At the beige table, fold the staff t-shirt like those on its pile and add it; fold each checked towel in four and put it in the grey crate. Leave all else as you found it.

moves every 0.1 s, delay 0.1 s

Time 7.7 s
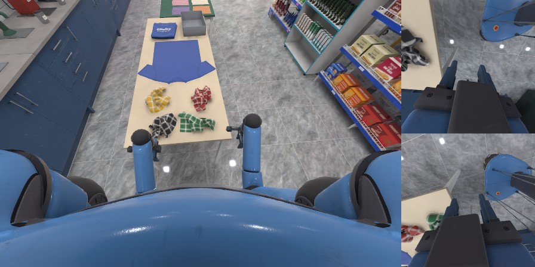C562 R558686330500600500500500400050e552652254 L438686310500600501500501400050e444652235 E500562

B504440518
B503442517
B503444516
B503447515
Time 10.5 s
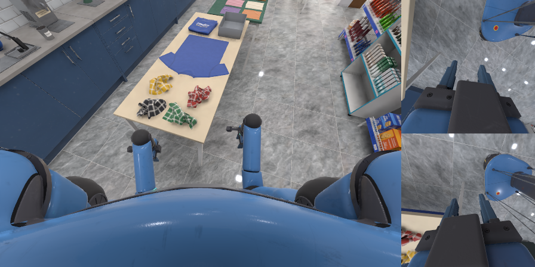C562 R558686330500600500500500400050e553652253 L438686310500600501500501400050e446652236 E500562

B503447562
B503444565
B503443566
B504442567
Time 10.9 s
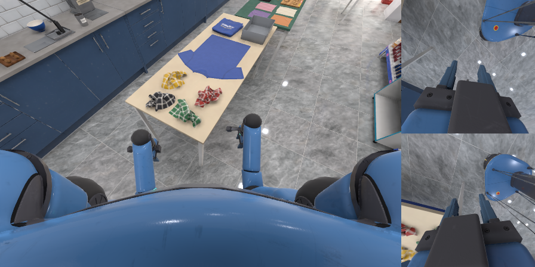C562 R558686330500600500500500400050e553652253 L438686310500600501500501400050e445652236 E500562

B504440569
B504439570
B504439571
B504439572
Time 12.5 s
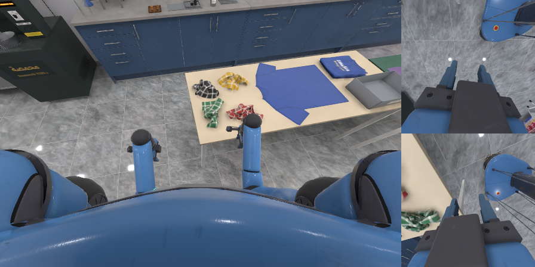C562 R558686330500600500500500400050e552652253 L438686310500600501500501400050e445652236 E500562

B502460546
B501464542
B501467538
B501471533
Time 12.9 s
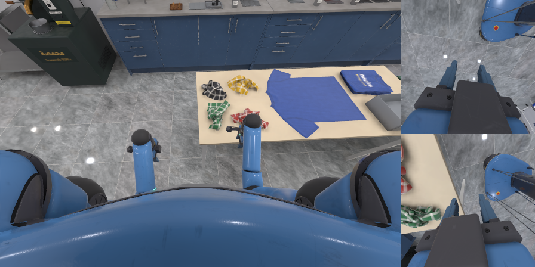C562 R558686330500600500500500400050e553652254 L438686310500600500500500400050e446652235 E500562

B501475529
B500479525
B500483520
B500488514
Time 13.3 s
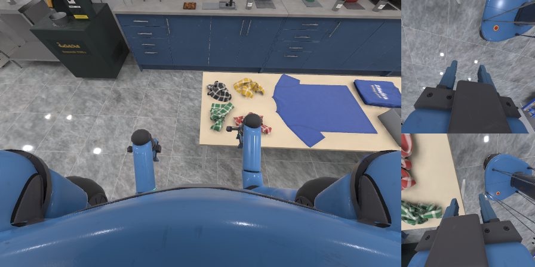C562 R558686330500600500500500400050e554652254 L438686310500600500500500400050e447652235 E500562

B500492509
B500496505
B500498502
B501496500
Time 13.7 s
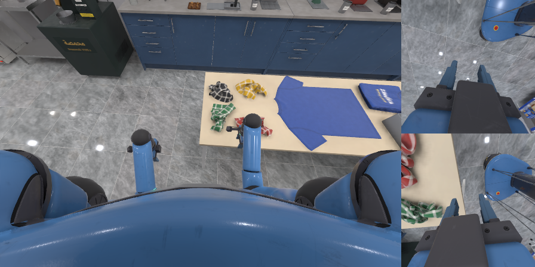C562 R558686330500600500500500400050e554652254 L438686310500600500500500400050e447652234 E500562

B502491499
B502487500
B502483500
B503478500
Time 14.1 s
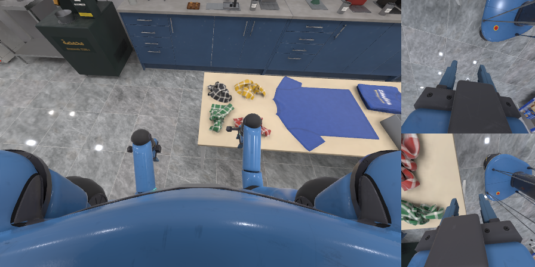C562 R558686330500600500500500400050e555652254 L438686310500600500500500400050e448652234 E500562

B504474500
B505471500
B506467499
B506463499
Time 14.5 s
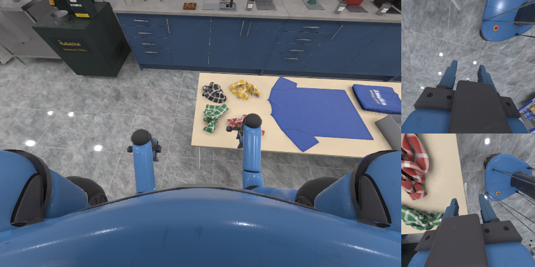C562 R558686330500600500500500400050e553652254 L438686310500600501500501400050e446652234 E500562

B506460500
B507456500
B508453500
B508450500
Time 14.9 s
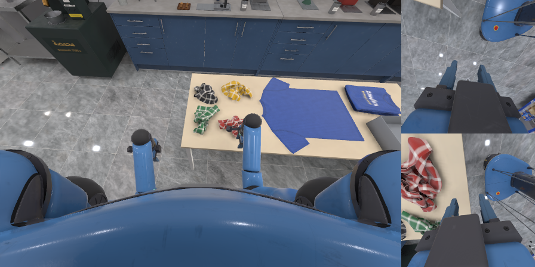C562 R558686330500600500500500400050e552652254 L438686310500600500500500400050e445652234 E500562

B508447500
B508444500
B509442499
B510440499
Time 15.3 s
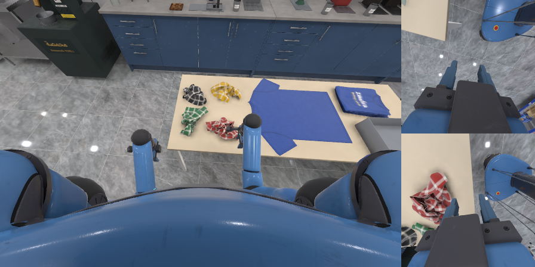C562 R558686330500600500500500400050e552652254 L438686310500600500500500400050e445652234 E500562

B510438500
B510436500
B510434500
B511433500
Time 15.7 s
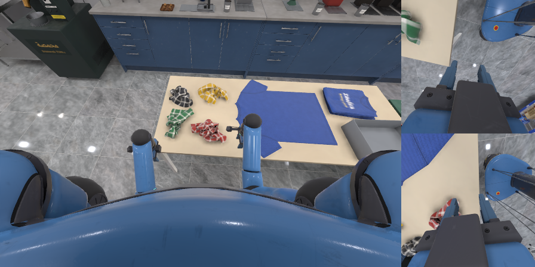C562 R558686330500600500500500400050e551652254 L438686310500600500500500400050e444652234 E500562

B511433499
B511432499
B510431500
B511431500
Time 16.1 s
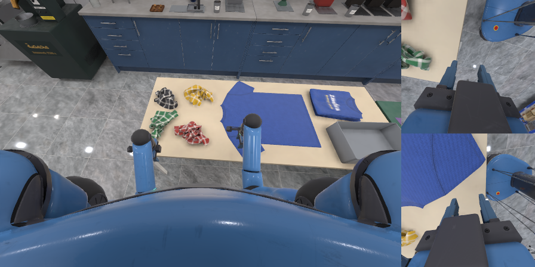C562 R558686330500600500500500400050e551652254 L438686310500600500500500400050e444652234 E500562

B511431500
B511431500
B510432499
B511433499
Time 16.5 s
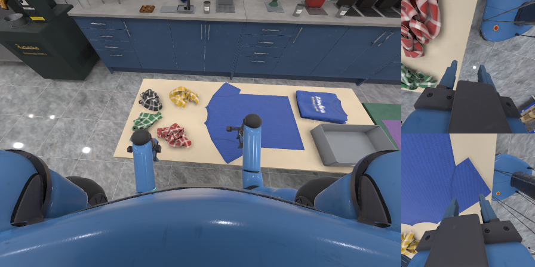C562 R558686330500600500500500400050e551652254 L438686310500600500500500400050e444652234 E500562

B511435500
B510436500
B509437500
B510439500
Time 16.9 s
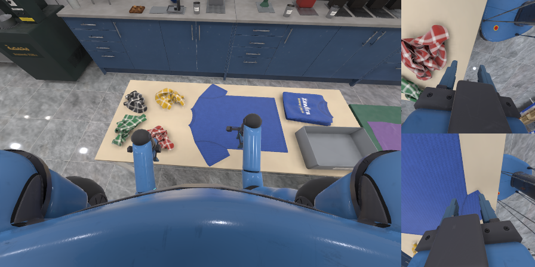C563 R558686330500600500500500400050e551652254 L438686310500600500500500400050e444652234 E500562

B510441499
B509444499
B508446500
B508449500
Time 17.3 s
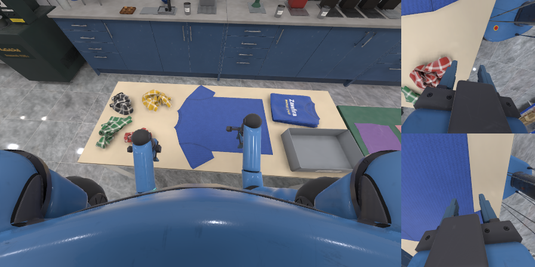C562 R558686330500600500500500400050e551652254 L438686310500600500500500400050e444652234 E500562

B507452500
B507456500
B507459500
B506462500
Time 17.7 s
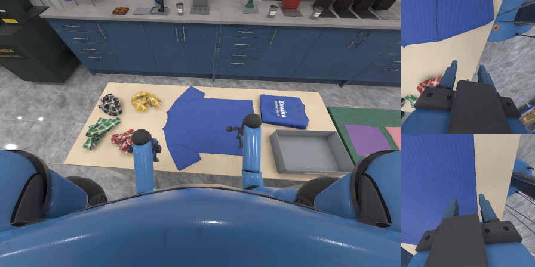C562 R558686330500600500500500400050e552652254 L438686310500600500500500400050e445652234 E500562

B505466500
B505470499
B504474499
B503478500
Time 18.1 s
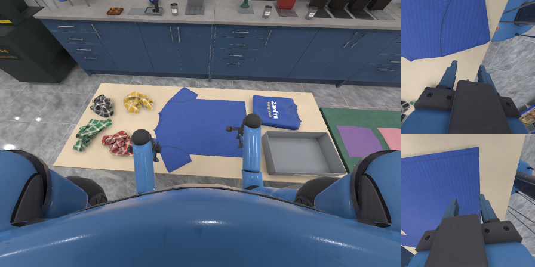C562 R558686330500600500500500400050e553652254 L438686310500600500500500400050e446652234 E500562

B503482500
B503486500
B502490500
B500495500
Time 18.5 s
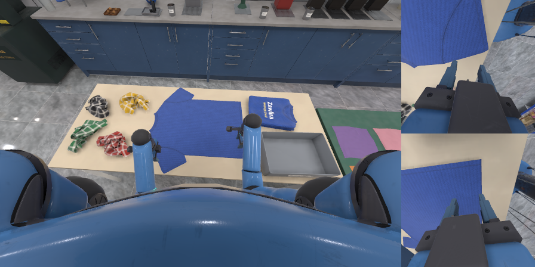C562 R558686330500600500500500400050e554652254 L438686310500600500500500400050e447652234 E500562

hold
hold
hold
hold
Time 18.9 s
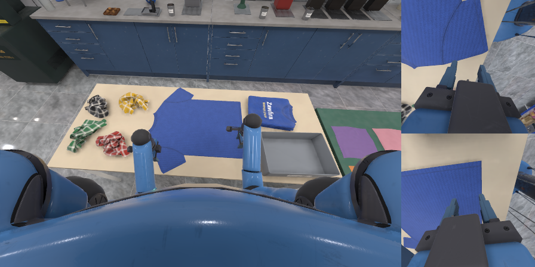C562 R558686330500600500500500400050e555652255 L438686310500600500500500400050e448652235 E500562

hold
hold
R500504500e500504500 L500503500e500504500
R500511499e500511500 L500511499e500511500
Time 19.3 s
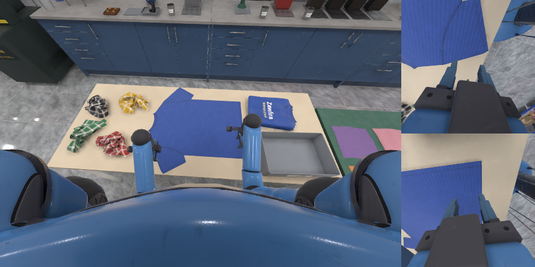C563 R558686330500600500500500400050e554652254 L438686310500600500500500400050e448652234 E500562

R499518499e500518500 L500519499e500518499
R500523500e500521499 L500523500e500521499
R500524501e500521499 L500524501e500521499
R500522500e500520500 L500522501e500520500
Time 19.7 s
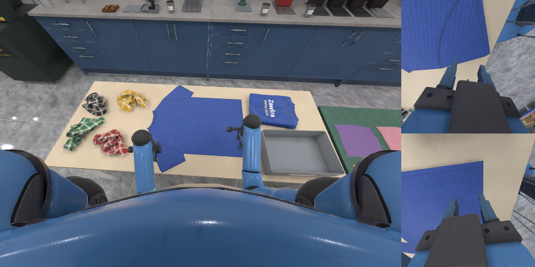C562 R558687330500600500500500400050e555651254 L438687310500600500500500400050e448651234 E500562

R500516500e500520501 L500516500e500520501
R500507500e500514502 L500507499e500514502
hold
L500500500
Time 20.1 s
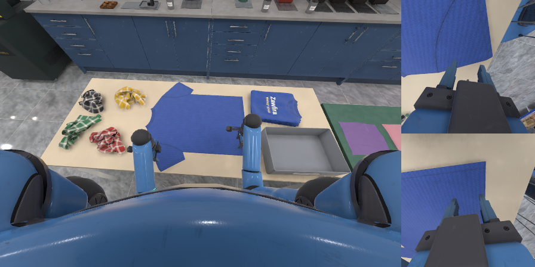C562 R558686330500600500500500400050e555652254 L438686310500600500500500400050e448652234 E500562

hold
hold
R504505497500501500490 L502505496500501500490
R508510493 L504510492
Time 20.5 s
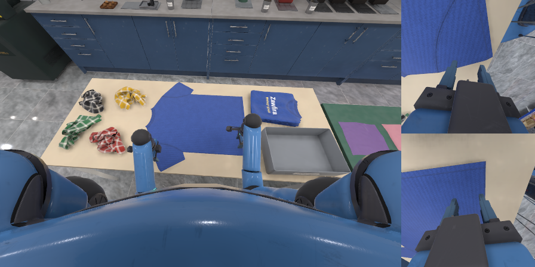C562 R558686330500600500500500400050e555652254 L438686310500600501500501400050e448652234 E500562

R513515489500502500500 L506515487500502500500
R516519488500503500500 L508519484500503500500
R517521487500503500500 L509521483500503500500
R517521487500503500500 L509520484500503500500
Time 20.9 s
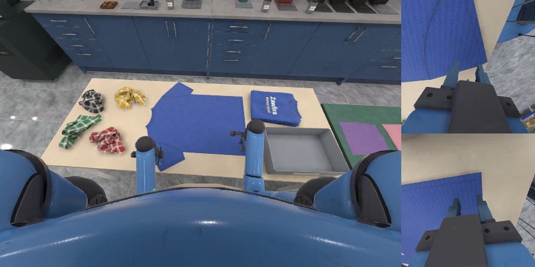C562 R564694325500600499497499400040e555653249 L441694304500600500496500400040e448651227 E500562

R514517489 L507516487
R509511493501501499500 L505511490500501500500
R505506496 L503506495
R501502499500501500500
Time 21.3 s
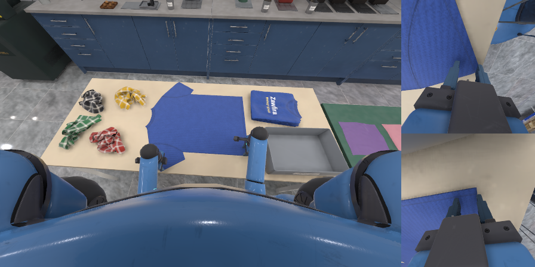C562 R570700321500600500494500400040e554653244 L444700299500600500494500400040e448649219 E500562

hold
hold
R500501500 L500501500
R500502500 L500502500
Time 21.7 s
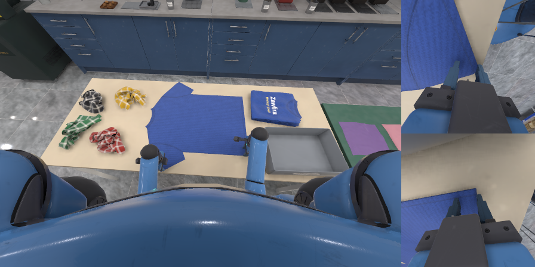C562 R570701321500600500493500400040e554653244 L444701298500600500494500400040e447649219 E500562

R500504500 L500504500
R500505501 L500505501
R500505501 L500506501
R500505501 L500506501
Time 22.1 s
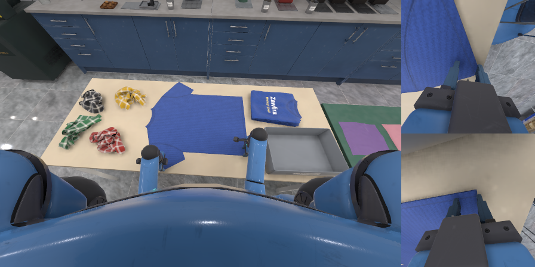C562 R570703322500600500493500400040e554653244 L444703299500600500494500400040e448649219 E500562

R500505501 L500504500
R500505500 L500505500500501500497
L500505501499501500490
L500505501499500500490
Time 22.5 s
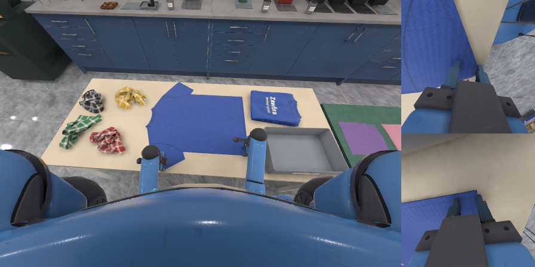C562 R570703323500600501493501400040e554653245 L444703300500600500493500400040e448649220 E500562

L500505500500500500507
R500505500
hold
hold
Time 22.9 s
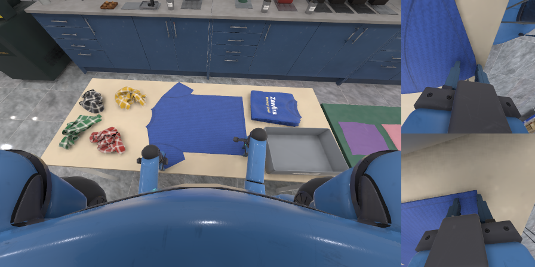C562 R570703322500600501493501400040e554653244 L444703300500600500493500400039e448649220 E500562

hold
R500504500499500500497 L500504500500500500497
R500503501 L500502500
R500503502 L500502501
R500503503 L500503502
R500503503499500500497 L500502503
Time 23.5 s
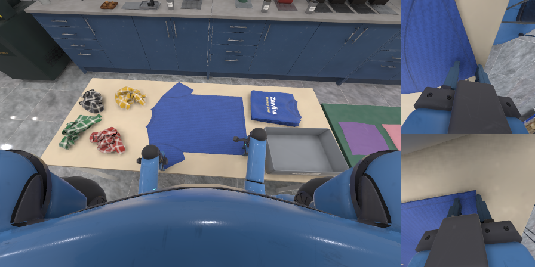C562 R570703322500600501493501400037e554653244 L444703300500600500493500400039e448649220 E500562

R500503504 L501502504500500500497
R500503504499499500497 L501503505
R501503504 L500502504500500500497
R500503504500500501497 L500502504
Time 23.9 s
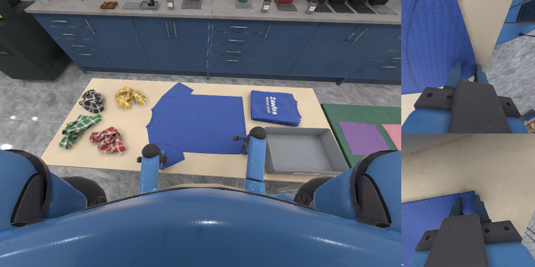C562 R570703324500600500494500400030e555653246 L445703301500600500493500400034e447650222 E500562

R500503504 L500502504500500500497
R500503504499500500497 L500502504
R500503504 L501502504500500500497
R500503502500500500497
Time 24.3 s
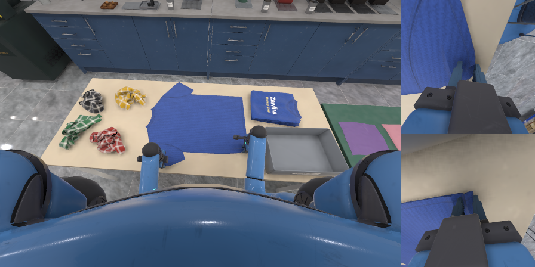C562 R570703326500600500494500400023e555653248 L444703302500600500493500400028e447650223 E500562

L500502502500500500497
R500503500499500500497 L500502501
L500502500500500500497
R500503499500500500497
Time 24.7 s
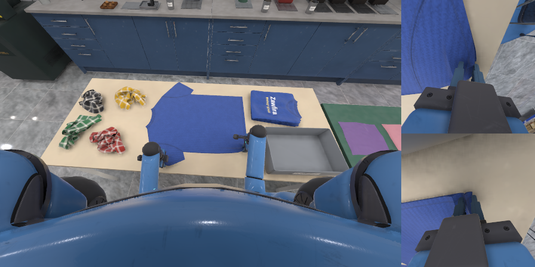C562 R570703326500600500494500400018e555653248 L445703303500600500493500400022e447650224 E500562

L500502500500500500497
R500503499499500500497
L500502500500500500497
R500503499499500500497
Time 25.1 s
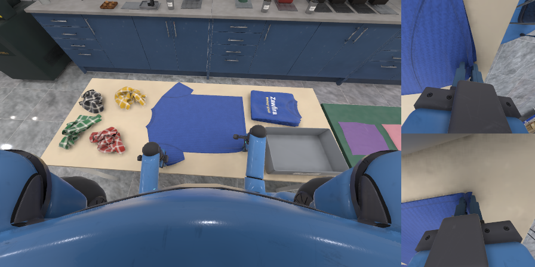C562 R570703326500600501494501400013e555653248 L445703303500600500493500400017e447650223 E500562

L500502500500500500497
R500503499499500501497
L500503500499500500497
R500503498500500500497
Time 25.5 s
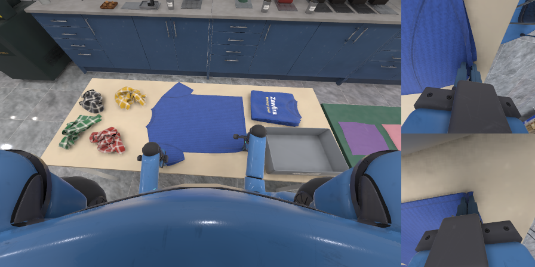C562 R570703327500600500494500400006e555653248 L445703303500600500493500400012e447650223 E500562

L500502500500500500497
R499503499499500500500
hold
R500503499
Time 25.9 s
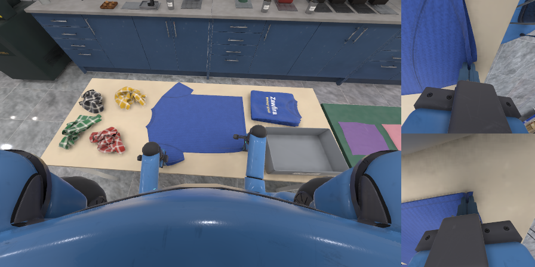C562 R570703326500600501494501400005e555653248 L445703303500600500493500400005e447650224 E500562

R500503499499500500507
R500503499499500500490
hold
R500503499500500500500
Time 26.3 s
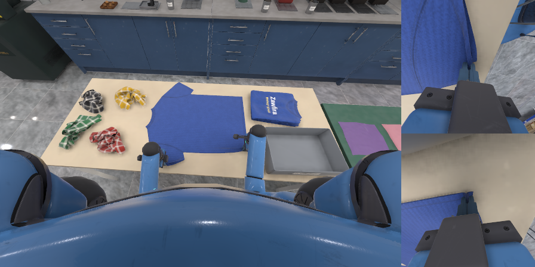C562 R570703326500600500494500400005e555653249 L445703303500600500493500400005e447650224 E500562

hold
hold
hold
R500501500 L501497502500500500500
R500498501 L501492506501500500500
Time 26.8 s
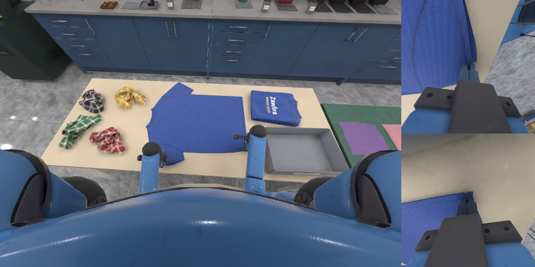C562 R570703326500600500494500400005e555653248 L445703303500600500493500400005e447650224 E500562

R500495503 L501485511503500500500
R500492505501500500500 L501479515504500500500
R500491506 L501478517505500499500
R500492507501500500500 L501480518505500499500
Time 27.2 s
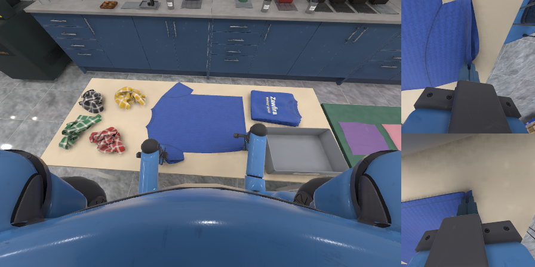C562 R570701327500600501494501400005e555653249 L445697307500600504493504400005e447651226 E500562

R501493507502500500500 L501481520505500500500
R501493507 L501481520505500500500
R500493507501500500500 L501480520505500500500
R500493507501500500500 L502480520506500499500
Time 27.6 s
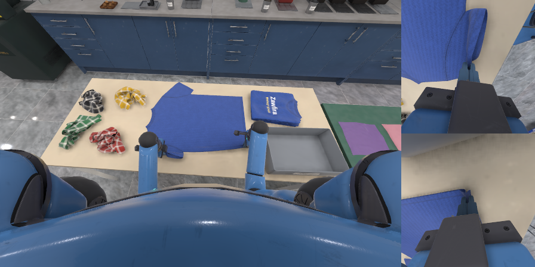C562 R571698330500600502494502400005e556653252 L445688316501599512493512401005e447652232 E500562

R501493507501500500500 L502481520506500499500
R501493506501500500500 L501482521506500500500
R501493507502500500500 L501482521505500500500
R500492508 L501481521505500500500
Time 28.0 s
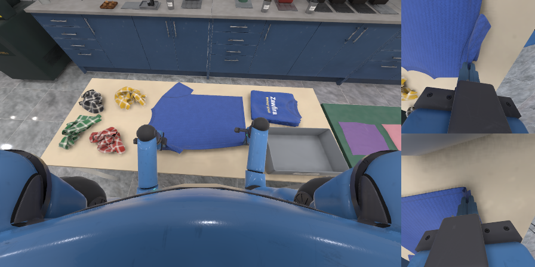C562 R571694333500600504494504400005e556652254 L446679325501598521493521402005e447653239 E500562

R500492507 L501481521506500499500
R501493507501500500500 L502482521506500499500
R501494507502500500500 L502484522506500500500
R501495508 L502485524507500500500
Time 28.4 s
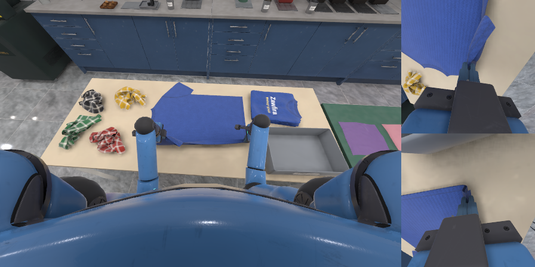C562 R571691337500600506494506400005e557652257 L447671335502596529494529404005e447653247 E500562

R501495509501500500500 L502487525507500499500
R501495509502500500500 L502488525507500499500
R500496507 L501490521506500500500
R500497504 L501493514504500500500
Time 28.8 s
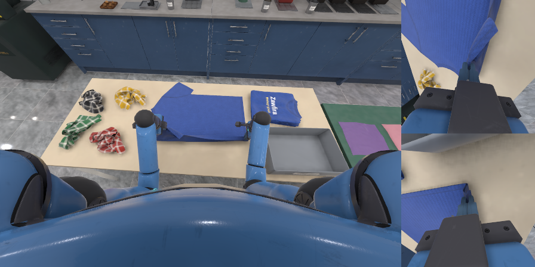C562 R571689341500600508494508401005e557651260 L447665346503592539494539408005e446652255 E500562

R500498502
L500499501501500500500
hold
hold
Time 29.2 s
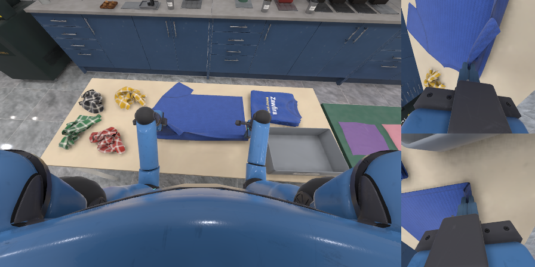C562 R571688342500600509494508401005e557651261 L448663350503591542494542409005e446652257 E500562

hold
hold
hold
hold
